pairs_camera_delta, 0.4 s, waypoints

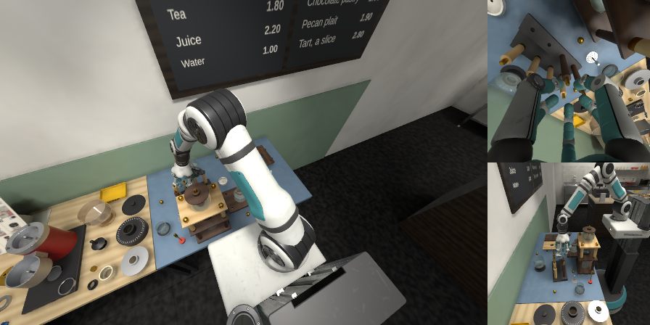R -314 99 864, -20 67 71, -90 16 -40, 37, tips 0 -27 147, 25 -8 146, 15 21 147, -16 22 147, -25 -8 147. Base. Head -25 52. Camera 972, 0 -62 -79

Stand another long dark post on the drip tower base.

position x=-7 y=+45 z=+54 rotation rx=+0.0 ry=-1.3 rz=-0.2 grip=+1 thumb thumb_x=+0 thumb_y=+0 thumb_z=+0 index index_x=+0 index_y=+0 index_z=+0 middle middle_x=+0 middle_y=+0 middle_z=-1 ring ring_x=+0 ring_y=+0 ring_z=+0 little little_x=+0 little_y=+0 little_z=+0 | base forward=+0 left=+0 turn_left=+0.0
